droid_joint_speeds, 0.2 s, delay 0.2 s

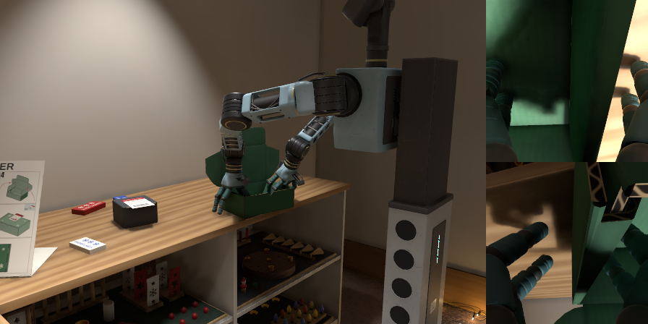R joints 86 26 -123 104 45 -64 22, 482 -110 799, 45 -10 -89, 22 98 0, 60, tips 19 -25 131, 19 52 131, -19 43 131, -19 -23 131. L joints 82 18 -116 68 91 -62 -50, 526 117 777, 1 4 -100, 21 98 4, 112, tips 18 66 131, 19 -65 131, -19 -65 131, -19 66 131. Torso joints 708. Base. Camera -527 1220 1230, 66 -73 -18, -74 -67 0

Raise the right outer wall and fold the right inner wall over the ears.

[-0.06, -0.13, 0.04, -0.15, 0.04, -0.01, -0.03, 1.00, 0.000, 0.034, -0.008, 0.000, -0.043, -0.032, 0.000, -0.042, -0.027, 0.000, 0.029, -0.011, -0.01, 0.00, 0.00, -0.01, 0.01, 0.00, -0.02, 0.10, 0.000, 0.000, 0.000, 0.000, 0.000, 0.000, 0.000, 0.000, 0.000, 0.000, 0.000, 0.000, 0.000, 0.000, -0.001, -0.01]
